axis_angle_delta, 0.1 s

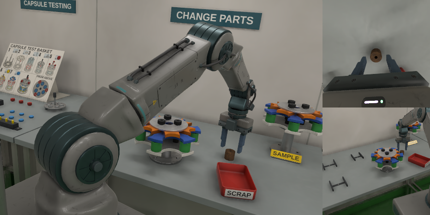R 707 -102 51, 0 1 -100, -17 -99 -1, 56. Base. Camera -242 -330 476, 83 47 -30, 52 -85 8

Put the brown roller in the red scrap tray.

position: 0.0 0.0 -2.0
base: 0.0 0.0 0.0
